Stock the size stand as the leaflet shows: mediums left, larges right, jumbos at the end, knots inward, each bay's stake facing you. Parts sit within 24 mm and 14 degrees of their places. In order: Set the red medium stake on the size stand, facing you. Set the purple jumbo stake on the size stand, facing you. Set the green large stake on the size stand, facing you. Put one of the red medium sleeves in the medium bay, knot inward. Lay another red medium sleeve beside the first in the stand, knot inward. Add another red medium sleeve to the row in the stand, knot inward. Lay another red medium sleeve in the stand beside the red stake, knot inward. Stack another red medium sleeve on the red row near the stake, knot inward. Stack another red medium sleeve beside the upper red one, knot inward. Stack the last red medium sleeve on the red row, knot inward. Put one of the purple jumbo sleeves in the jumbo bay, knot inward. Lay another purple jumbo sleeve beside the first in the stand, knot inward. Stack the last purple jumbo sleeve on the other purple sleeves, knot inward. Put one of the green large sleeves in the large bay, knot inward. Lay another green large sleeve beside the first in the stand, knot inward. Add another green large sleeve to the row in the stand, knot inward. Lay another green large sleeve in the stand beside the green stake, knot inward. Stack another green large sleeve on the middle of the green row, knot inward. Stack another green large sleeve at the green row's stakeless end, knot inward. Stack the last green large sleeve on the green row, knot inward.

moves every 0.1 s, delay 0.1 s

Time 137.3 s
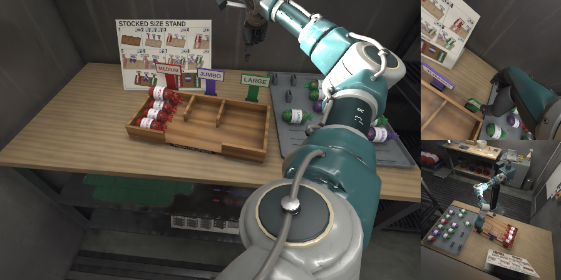C548 R535582434501600498514502599041t515509624i515585625m506544574r490541566l478539559e568547336 E445548

R559513502501498501500e519494485
R554524502501498500500
R548533501
R544542501500499500500
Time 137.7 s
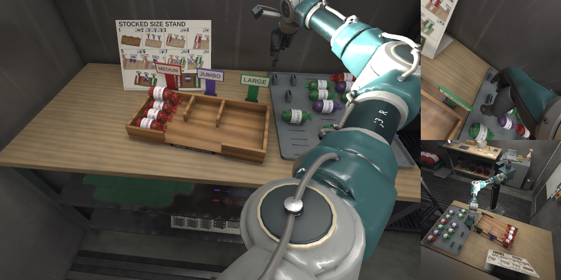C548 R557591435500600499511501599041t515509624i515585625m506544574r490541566l478539559e574545330 E445548

R540548501501499500500
R536550501501498500500
R533548500
R527540500
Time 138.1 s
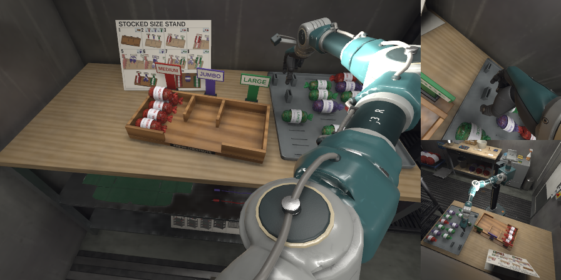C548 R573611436500600500510500600041t515509624i515585625m506544574r490541566l478539559e574547330 E445548

R520531499
R511520499
R505512498
hold
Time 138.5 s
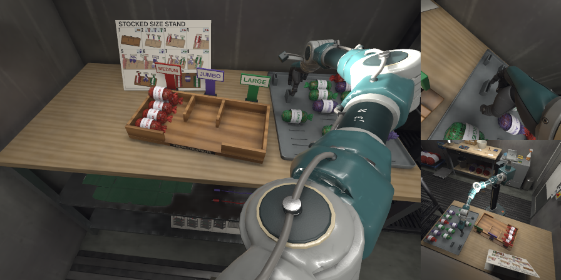C548 R579621437500600500510500600041t515509624i515585625m506544574r490541566l478539559e572549332 E445548

hold
R498499498500499500500
hold
hold
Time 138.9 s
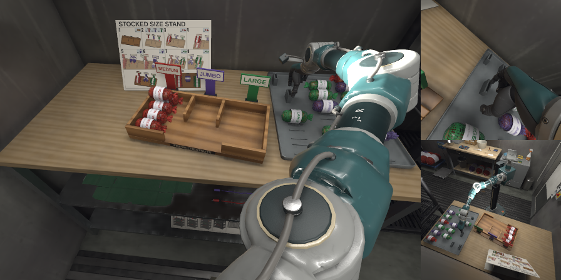C548 R579622437500600500509500600041t515509624i515585625m506544574r490541566l478539559e571550333 E445548

hold
B499497500
B497493500
B494487500
B492482500
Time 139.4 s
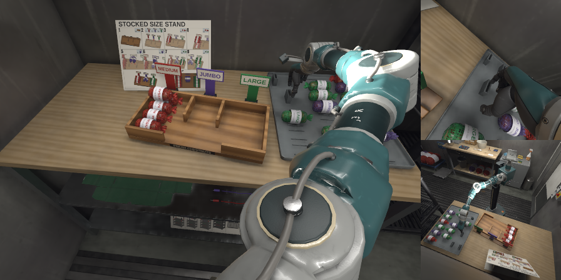C548 R580621437500600500509500600041t515509624i515585625m506544574r490541566l478539559e572550334 E445548

B490477500
B488473499
B486469499
B484466500
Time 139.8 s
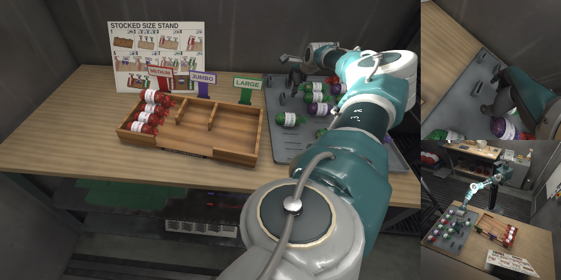C548 R579622437500600500509500600041t515509624i515585625m506544574r490541566l478539559e573550334 E445548

B483462500
B481459500
B480456499
B480455499
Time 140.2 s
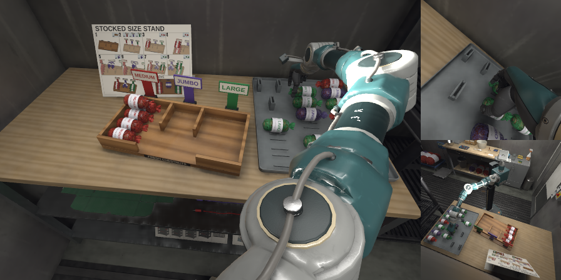C548 R579622437500600500509500600041t515509624i515585625m506544574r490541566l478539559e574550334 E445548

B480454499
B479454500
B478453500
B479454500
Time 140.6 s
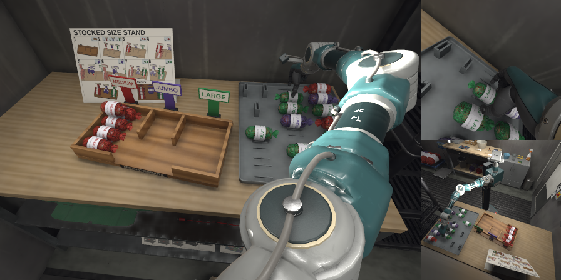C548 R579622437500600500509500600041t515509624i515585625m506544574r490541566l478539559e574550334 E445548

B480455499
B481457499
B481458499
B483461500
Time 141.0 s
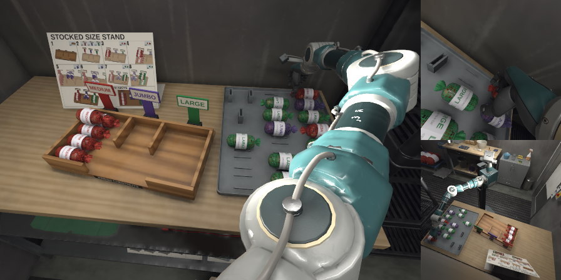C548 R579622437500600500509500600041t515509624i515585625m506544574r490541566l478539559e573550334 E445548

B484465500
B486469500
B487473499
B490477500
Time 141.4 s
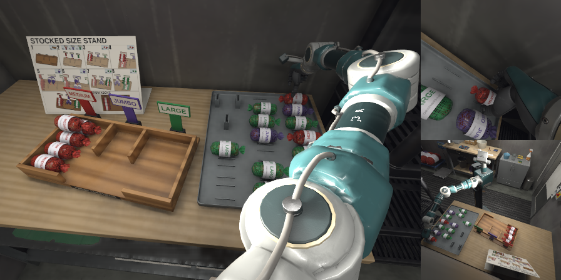C548 R579622437500600500509500600041t515509624i515585625m506544574r490541566l478539559e572549333 E445548

B492482500
B494487500
B496493500
hold
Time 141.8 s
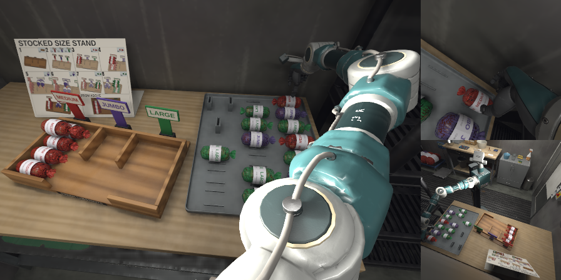C548 R579622437500600500509500600041t515509624i515585625m506544574r490541566l478539559e571549332 E445548

hold
hold
hold
hold
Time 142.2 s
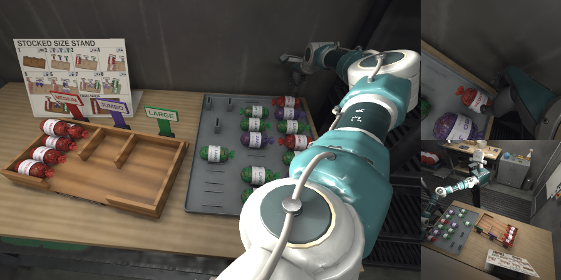C548 R579621437500600500509500600041t515509624i515585625m506544574r490541566l478539559e572550333 E445548

hold
hold
R497505494
R496512490
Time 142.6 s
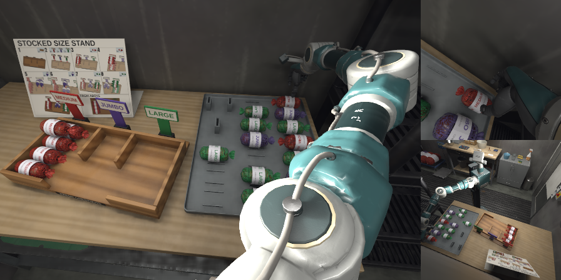C548 R579622437500600500509500600041t515509624i515585625m506544574r490541566l478539559e571549333 E445548

R496520489
R497524490500499500500
R497523493
R498516496t500503500i500497500
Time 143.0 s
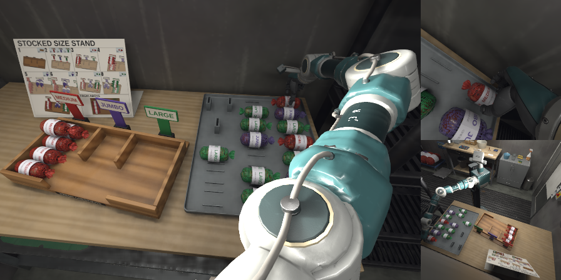C548 R578632434500600500508500600041t515509624i515585625m506544574r490541566l478539559e571550333 E445548

R498508498t500505500i500495500
Rt500505500
R498500497t500499500i500495500
Ri500495500
